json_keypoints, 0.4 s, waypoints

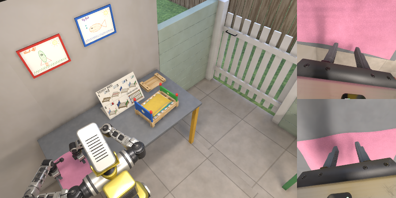R 437 104 52, 0 0 -100, -100 -8 0, 47. L 439 304 50, 0 0 -100, -100 1 0, 47. Base. Camera -559 56 1606, 55 -37 -75, -62 -78 -7
{"right": {"points": [437.5, 104.3, 172.1, 470.7, 106.8, 52.0, 403.6, 101.7, 52.2]}, "left": {"points": [438.8, 303.9, 169.9, 405.2, 304.0, 49.9, 471.9, 303.2, 49.8]}, "base": [0.0, 0.0, 0.000]}

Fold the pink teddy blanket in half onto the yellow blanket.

{"right": {"points": [437.2, 104.0, 135.4, 470.9, 106.8, 15.4, 403.7, 101.7, 15.3]}, "left": {"points": [438.0, 303.1, 134.6, 404.8, 303.4, 14.5, 471.4, 302.6, 14.6]}}
